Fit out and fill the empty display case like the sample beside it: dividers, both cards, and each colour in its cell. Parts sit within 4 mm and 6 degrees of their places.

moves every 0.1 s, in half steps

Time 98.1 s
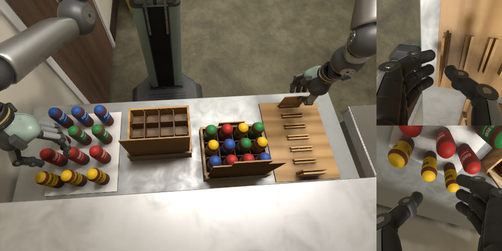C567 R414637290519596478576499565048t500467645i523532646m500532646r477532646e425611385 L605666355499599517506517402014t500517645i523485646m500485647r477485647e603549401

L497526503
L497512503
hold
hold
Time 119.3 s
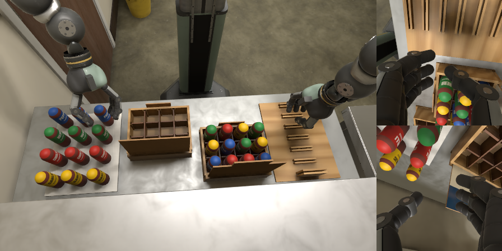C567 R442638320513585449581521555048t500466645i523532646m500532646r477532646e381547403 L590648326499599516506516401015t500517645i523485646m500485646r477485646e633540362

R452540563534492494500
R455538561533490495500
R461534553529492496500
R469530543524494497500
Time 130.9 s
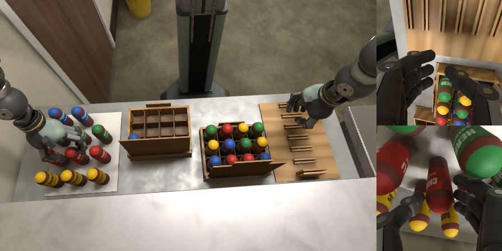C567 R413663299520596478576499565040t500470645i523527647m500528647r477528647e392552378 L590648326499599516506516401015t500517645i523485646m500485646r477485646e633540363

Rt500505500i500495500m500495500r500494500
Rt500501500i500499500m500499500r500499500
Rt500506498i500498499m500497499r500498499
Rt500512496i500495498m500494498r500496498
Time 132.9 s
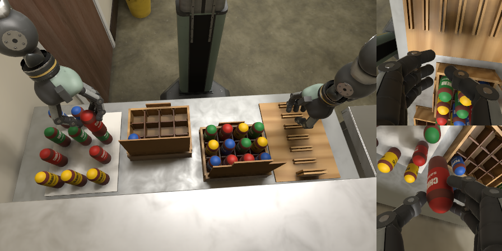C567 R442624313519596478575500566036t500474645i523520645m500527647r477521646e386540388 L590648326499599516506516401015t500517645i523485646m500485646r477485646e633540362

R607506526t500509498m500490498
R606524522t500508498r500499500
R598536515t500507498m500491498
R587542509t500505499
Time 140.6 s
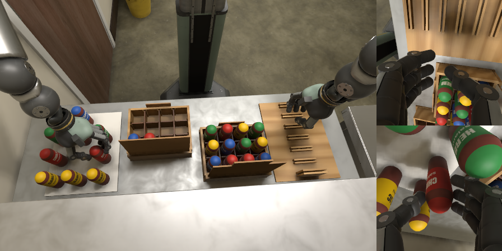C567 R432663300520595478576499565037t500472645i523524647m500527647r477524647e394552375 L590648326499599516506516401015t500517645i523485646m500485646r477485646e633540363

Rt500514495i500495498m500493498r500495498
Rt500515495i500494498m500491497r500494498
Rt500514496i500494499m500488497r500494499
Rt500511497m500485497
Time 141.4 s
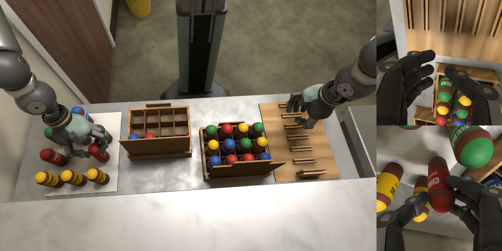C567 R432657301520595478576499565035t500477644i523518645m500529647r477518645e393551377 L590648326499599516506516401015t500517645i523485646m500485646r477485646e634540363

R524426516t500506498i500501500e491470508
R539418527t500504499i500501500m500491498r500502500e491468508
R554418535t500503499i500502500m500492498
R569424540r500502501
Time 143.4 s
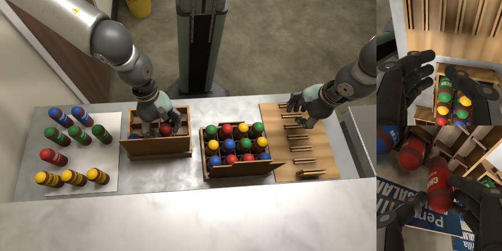C567 R487648313520596479574499567036t500474645i523522646m500528647r477521646e410549357 L590648326499599516506516401015t500517645i523485646m500485646r477485646e634541363

Rt500506499i500499500m500491498r500499500
hold
hold
R498498501m500492499
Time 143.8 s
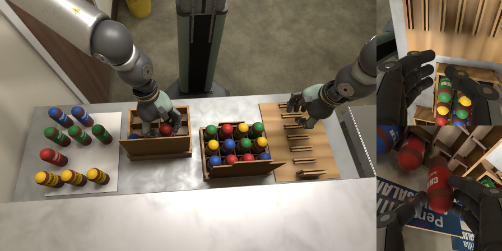C567 R487648313520596479574499567036t500474645i523521646m500528647r477521646e410550357 L590648326499599516506516401015t500517645i523485646m500485646r477485646e634541363

R497498503t500505499m500493499
Rt500504499
Rt500503499i500501500m500494498r500501500
hold
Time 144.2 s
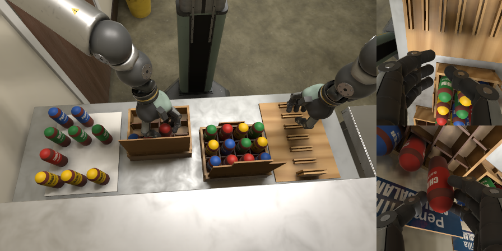C567 R487648313520596479574499567036t500474645i523521646m500528647r477521646e410550357 L590648326499599516506516401015t500517645i523485646m500485646r477485646e634541363

Rt500502499m500494499r500502500
R500502500t500503499r500501500
R499510498t500505499m500492499
R499522498t500507498i500499500m500492498r500498500
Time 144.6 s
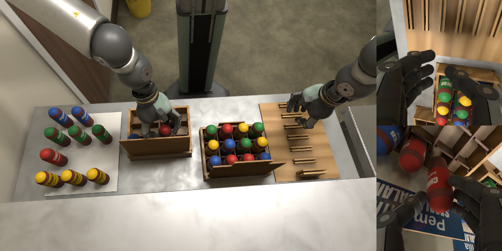C567 R487650312520596479574499567036t500474645i523521646m500527647r477522646e410550357 L590648326499599516506516401015t500517645i523485646m500485646r477485646e634541363

R500532500
R500538503
R501540504t500505499m500493498
R500534503r500501500
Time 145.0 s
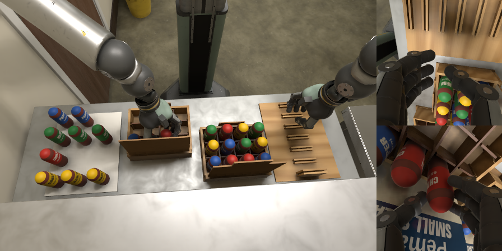C567 R487659312520596479574499567036t500474645i523521646m500528647r477520646e412555356 L590648326499599516506516401015t500517645i523485646m500485646r477485646e634541363

R500526503t500504499
R500518503i500501500
R500508503m500494499
Rm500493498
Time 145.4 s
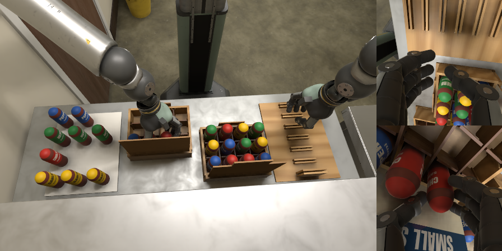C567 R487662312520596479574499567036t500474645i523521646m500528647r477521646e412557356 L590648326499599516506516401015t500517645i523485646m500485646r477485646e634541363

R500498503m500492498
hold
Rt500505499i500499500
Rr500499500
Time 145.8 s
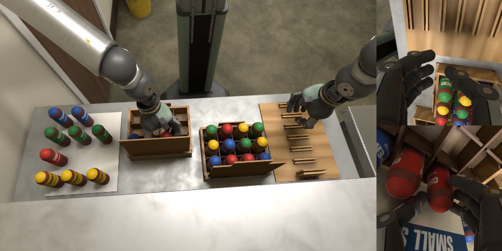C567 R487662312520596479574499567036t500474645i523521646m500528647r477521646e412557356 L590648326499599516506516401015t500517645i523485646m500485646r477485646e634541363

R501498502t500503499m500496499
Rt500500499i500501500m500499500r500501500
R500500503t500499500m500501500
Rt500499500i500502500r500502500
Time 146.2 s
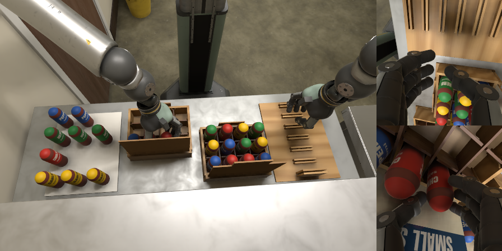C567 R487663312520596479574499567038t500473645i523522646m500529647r477522646e413558356 L590648326499599516506516401015t500517645i523485646m500485646r477485646e634541363

Rt500499500i500502500m500501500r500502500
Rt500498500i500502500m500501500r500502500
R500488503t500494500i500506500m500505500r500505500
R500472503t500493500i500509500m500506500r500508500
R495460504t500495500m500504500
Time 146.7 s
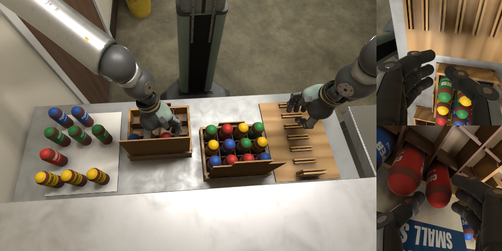C567 R487660312520596479574499567046t500469645i523527646m500533647r477526646e412556357 L590648326499599516506516401015t500517645i523485646m500485646r477485646e634541363

R484456509m500500499r500505501e484474509
R466456519502500499500t500499500e467470523
R446460529
R427464537m500499500r500501500
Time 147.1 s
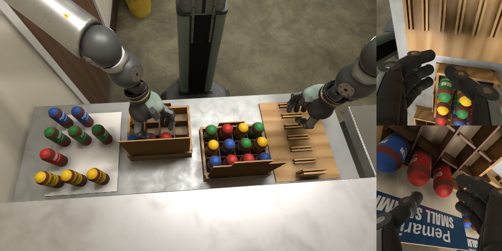C567 R479651316520596479574499567048t500466645i523532646m500532646r477532647e404551362 L590648326499599516506516401015t500517645i523485646m500485646r477485646e634541363

R412466545
R402470546
R401478544500502500500
R397486540
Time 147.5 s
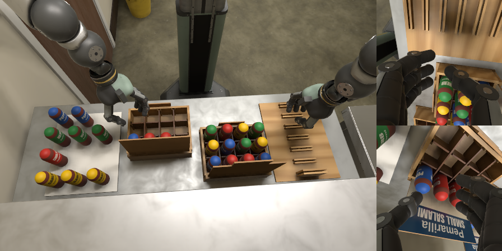C567 R459645325521596479575499566048t500466645i523532646m500532646r477532647e389547382 L590648326499599516506516401015t500517645i523485646m500485646r477485646e634541363

R394496537
R394506531
R393514524
R395518520501502502500
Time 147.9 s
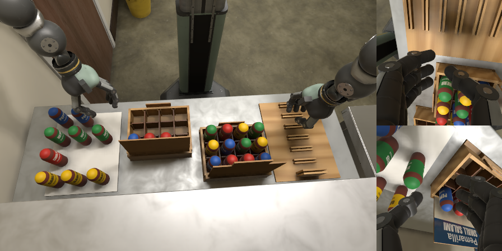C567 R435646331521596479575498566048t500466645i523532646m500532646r477532647e381547402 L590648326499599516506516401015t500517645i523485646m500485646r477485646e634541363

R402518519
R415514515
R428510515
R445506513
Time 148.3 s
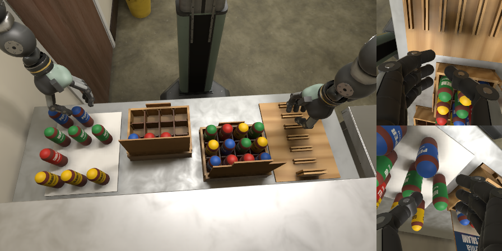C567 R416650334520596479575498566048t500466645i523532646m500532646r477532647e379547412 L590648326499599516506516401015t500517645i523485646m500485646r477485646e634541363

R464502510
R480502507
hold
hold
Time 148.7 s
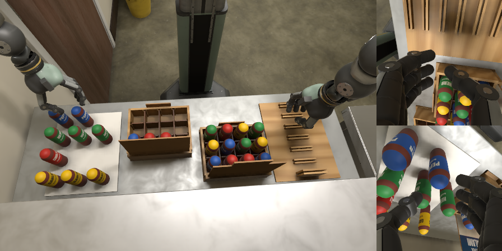C567 R410651335520596479575498566048t500466645i523532646m500532646r477532647e379546414 L590648326499599516506516401015t500517645i523485646m500485646r477485646e634541363

hold
hold
hold
R504496502
hold
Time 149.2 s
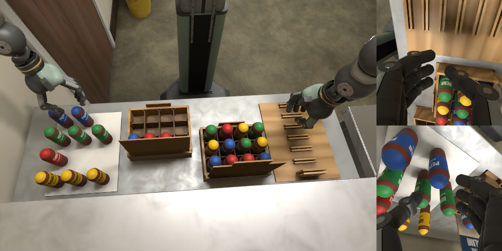C567 R411651335520596479575498566048t500466645i523532646m500532646r477532647e379546414 L590648326499599516506516401015t500517645i523485646m500485646r477485646e634541363

R503498503
R503498503
hold
R503500503
R503514503497502500500
R501532502
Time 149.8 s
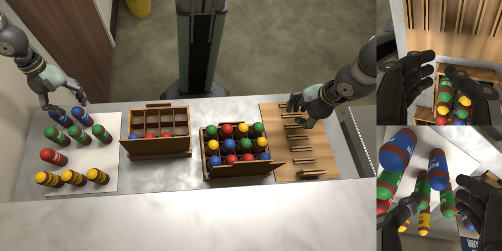C567 R411653335520596478576499565048t500466645i523532646m500532646r477532647e379546414 L590648326499599516506516401015t500517645i523485646m500485646r477485646e634541363

R501540502
R501540502
R503534503
R503524503
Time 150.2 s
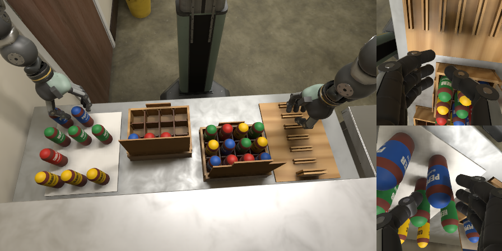C567 R411661335520596478576499565048t500466645i523532646m500532646r477532647e379548410 L590648326499599516506516401015t500517645i523485646m500485646r477485646e634541363

R501510502
hold
R503498503
hold
Rt500502500i500499500m500499500r500498500
R501500502t500505500i500496500m500495500r500494500
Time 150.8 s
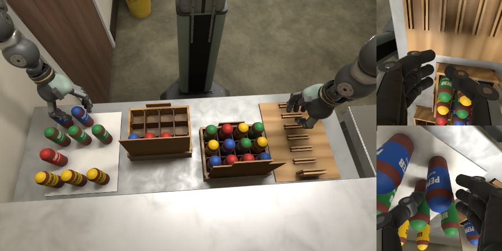C567 R411663335520595478576499565047t500467645i523532646m500531646r477531647e379548409 L590648326499599516506516401015t500517645i523485646m500485646r477485646e634541363

hold
Rt500505500i500496500m500495500r500494500
Rt500505500i500496500m500495500r500495500
Rt500505500i500496500m500495500
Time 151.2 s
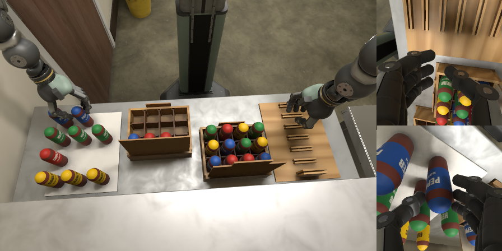C567 R411663335520595478576499565037t500472645i523527646m500527647r477524647e379548409 L590648326499599516506516401015t500517645i523485646m500485646r477485646e634541363

Rt500501500i500496501m500501500
Rt500506498i500499500m500497499r500497499
Rt500512496i500497499m500493498r500495498
Rt500515495i500495498m500491498r500493498
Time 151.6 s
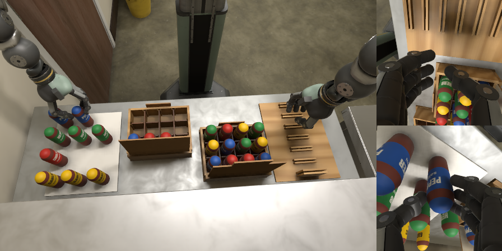C567 R411663335520595478576499565035t500475644i523523646m500528647r477520646e379548409 L590648326499599516506516401015t500517645i523485646m500485646r477485646e634541363

Rt500512497i500496499m500490498r500495499
Rt500511497i500496499m500487497r500496499
R503496503t500509498i500498500m500486497
R508488501t500506499i500501500m500490498r500499500
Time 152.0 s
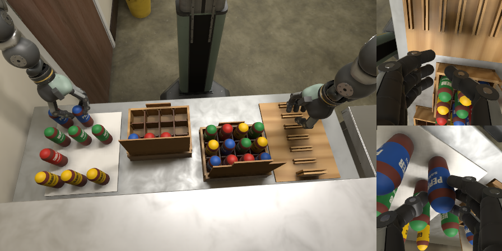C567 R411663335520596478576499565035t500476644i523520645m500529647r477518645e379548409 L590648326499599516506516401015t500517645i523485646m500485646r477485646e634541363

R517478498t500504499m500492498r500501500
R531470497t500503500i500503501m500492499r500502501
R544464496
R560458490m500490498
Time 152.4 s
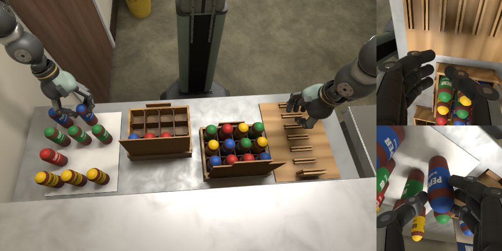C567 R418656334520596478576499565036t500475645i523522646m500529647r477519646e379548409 L590648326499599516506516401015t500517645i523485646m500485646r477485646e634541363

R572454488i500499500m500492498r500499500
R583448486i500499500r500499500
R590444485t500504499i500501500
R592442484t500503499m500494499r500501500
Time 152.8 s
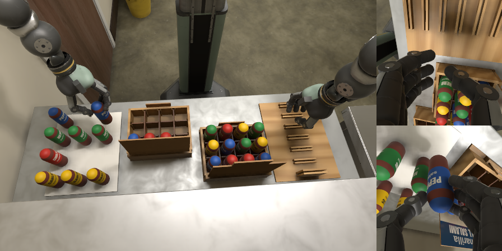C567 R436645330520596478576499565036t500474645i523522646m500528647r477519646e381548403 L590648326499599516506516401015t500517645i523485646m500485646r477485646e634541363

R590444485
R593446485t500502499i500501500
R593448485e528486423
R596448485500498500500t500504499m500493498
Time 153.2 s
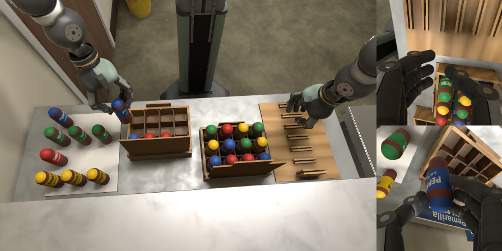C567 R456634327520596478576499565037t500473645i523523646m500528647r477520646e385546390 L590648326499599516506516401015t500517645i523485646m500485646r477485646e634541363

R598450484t500506499i500499500m500492498r500499500
R598460484500498500500t500507498
R598468481500496500500i500498500
R599482477i500499500m500493499
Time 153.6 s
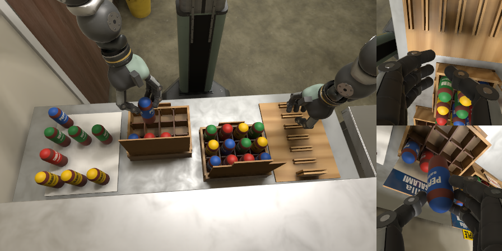C567 R477626323520596479574500567036t500474645i523522646m500528647r477519646e396544371 L590648326499599516506516401015t500517645i523485646m500485646r477485646e634541363

R597500474t500505499
R590516469e575504424
R576532471t500504499i500501500m500493498
R558546479t500503499r500501500
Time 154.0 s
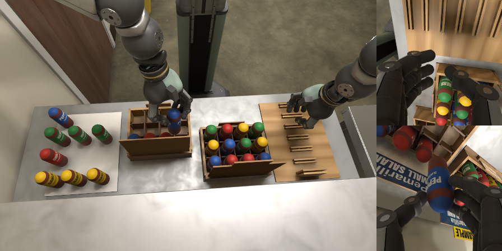C567 R496632316520596479574499567036t500474645i523522646m500528647r477519646e412545355 L590648326499599516506516401015t500517645i523485646m500485646r477485646e634541363

R539556487
R522558492
R509556498t500505499m500492498
R501546502t500506499i500499500r500499500
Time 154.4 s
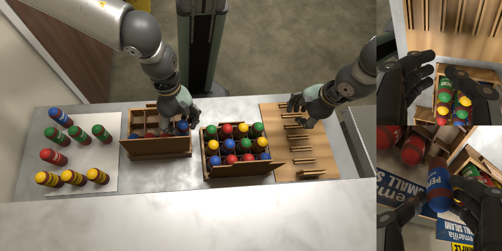C567 R500644314520596479575499567036t500474645i523523646m500527647r477520646e418552351 L590648326499599516506516401015t500517645i523485646m500485646r477485646e634541363

R500532503t500507498m500492498
R500516503
Rt500506499
Rt500505499m500493499
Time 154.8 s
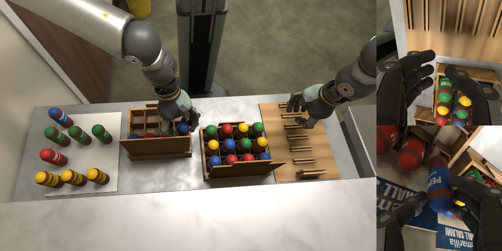C567 R500648314520596479574499567036t500474645i523522646m500528647r477519646e419555351 L590648326499599516506516401015t500517645i523485646m500485646r477485646e634541363

hold
Rt500504499i500501500
Rt500503499m500493498r500501500
R498498501m500494498
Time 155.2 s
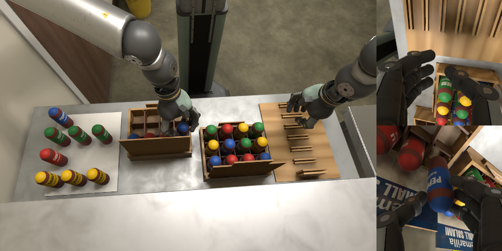C567 R500648314520596479574499567036t500474645i523522646m500528647r477519646e419555351 L590648326499599516506516401015t500517645i523485646m500485646r477485646e634541363

R497498503i500501500
Rt500504499m500493498
Rt500506499i500499500m500492499r500499500
hold
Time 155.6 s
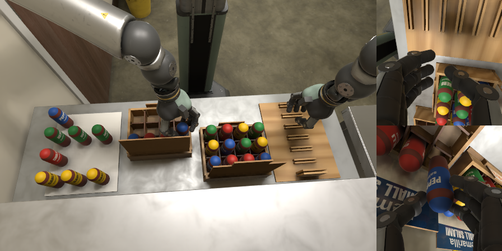C567 R500648314520596479574499567036t500474645i523523646m500528647r477519646e418555352 L590648326499599516506516401015t500517645i523485646m500485646r477485646e634541363

Rt500507498m500491498
R500502500t500505499m500493498
R500512497t500504499i500501500
R500524497t500503499m500494498r500501500
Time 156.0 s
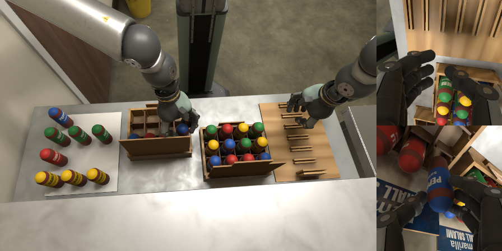C567 R500650313520596479574499567036t500474645i523522646m500528647r477519646e419556351 L590648326499599516506516401015t500517645i523485646m500485646r477485646e634541363

R500534500e512512495
R500540503t500503499m500494499
R500538503t500504499m500493499
R498534504t500505499i500499500m500492499r500499500
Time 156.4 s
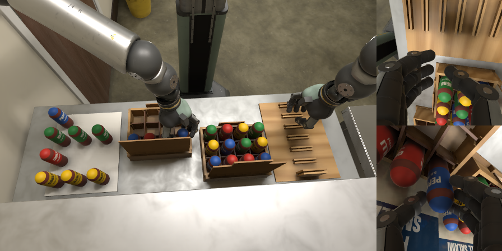C567 R500659313520596479574499567036t500474645i523523646m500528647r477519646e420559351 L590648326499599516506516401015t500517645i523485646m500485646r477485646e634541363

R497528503t500506499m500492498
R500518503
R500508503t500505499m500493498
Rt500504499i500501500m500494498r500501500
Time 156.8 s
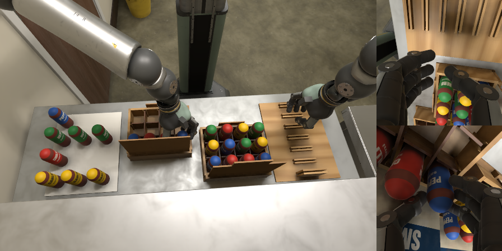C567 R500663313520596479574499567036t500474645i523522646m500528647r477518646e421562351 L590648326499599516506516401015t500517645i523485646m500485646r477485646e634541363

Rt500503499m500494499
hold
Ri500501500m500494499r500501500
hold
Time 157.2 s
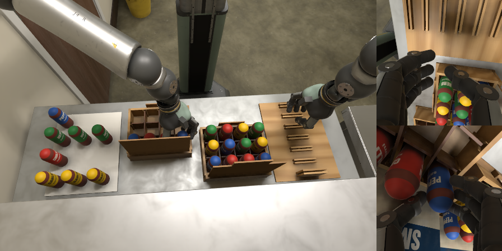C567 R500662313520596479574499567036t500474645i523523646m500528647r477520646e421562351 L590648326499599516506516401015t500517645i523485646m500485646r477485646e634541363

R500498503t500502499m500497499
R500500503t500501500m500501500
Rt500499500
Ri500501500m500501500r500501500
Rt500498500m500501500
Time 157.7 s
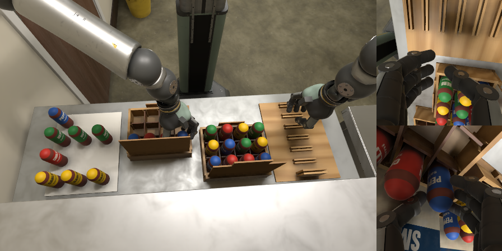C567 R500663313520596479574499567039t500473645i523524646m500529647r477520646e421562351 L590648326499599516506516401015t500517645i523485646m500485646r477485646e634541363

Ri500502500r500502500
R501490502t500495500i500505500m500505500r500506500
R501472502t500494499i500507500m500506499r500510500
R494458505m500503499r500509500
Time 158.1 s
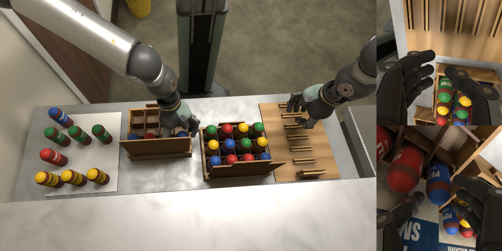C567 R500659313520596478574499567048t500468645i523529646m500534647r477527646e421561351 L590648326499599516506516401015t500517645i523485646m500485646r477485646e634541363

R482454510
R466456519500498500500t500499500i500502500m500498500r500503500
R447458528502496499500
R427462535503496500500
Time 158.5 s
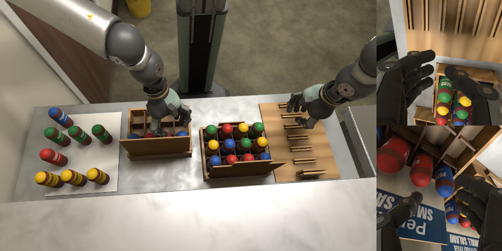C567 R491650317521596479573499568049t500466645i523532646m500532647r477531646e412556356 L590648326499599516506516401015t500517645i523485646m500485646r477485646e634541363

R414466538502496499500e428468560
R404472530502496499500e426470570
R400480513502494499500
R397490494503494500500
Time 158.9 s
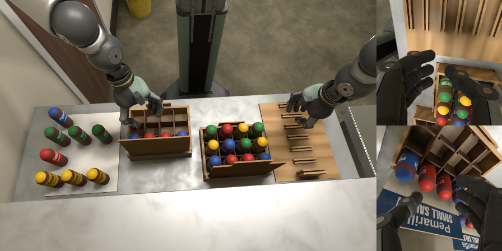C567 R470645322522596481571497571048t500466645i523532646m500532647r477531646e396550371 L590648326499599516506516401015t500517645i523485646m500485646r477485646e634541363

R400498473502496499500
R405504458502496499500
R407506445502494499500
R419508435502494499500
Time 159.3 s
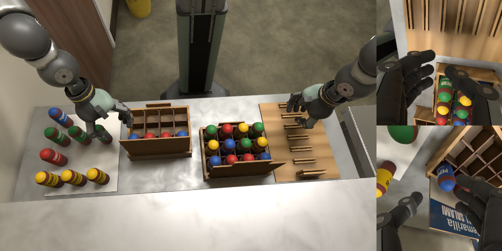C567 R451646313524596483568496573048t500466645i523532646m500532647r477531646e390549380 L590648326499599516506516401015t500517645i523485646m500485646r477485646e634541363

R427510425
R440510419501496502500e533496450
R455508415
R469506418498498501500
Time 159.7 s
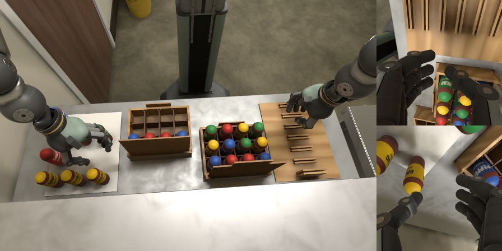C567 R437648293525596485566494575048t500466645i523532646m500532647r477531646e396549371 L590648326499599516506516401015t500517645i523485646m500485646r477485646e634540363

R476510433
R482508452
R488508468
R494506484
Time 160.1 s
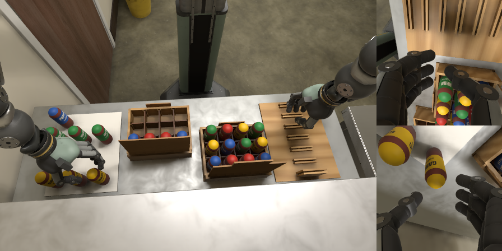C567 R433651282525596485565495575048t500466645i523532646m500532647r477531646e404551363 L590648326499599516506516401015t500517645i523485646m500485646r477485646e634540363

R499502496
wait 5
R503498503
hold
hold
hold
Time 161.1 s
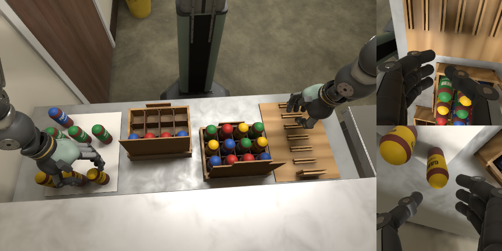C567 R433651282525596485566495575048t500466645i523532646m500532647r477531646e405551362 L590648326499599516506516401015t500517645i523485646m500485646r477485646e634541363

R501514504
R498530504500500497500
R498538504
R501538504500500500500
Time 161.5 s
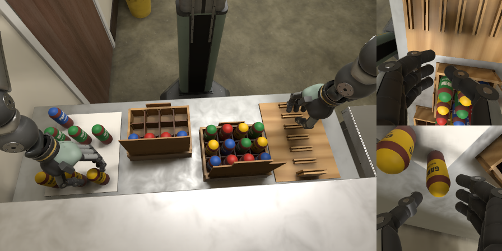C567 R433657282526595485566494575048t500466645i523532646m500532647r477531646e406554361 L590648326499599516506516401015t500517645i523485646m500485646r477485646e634541363

R503530503
R503522503
R501510504
hold
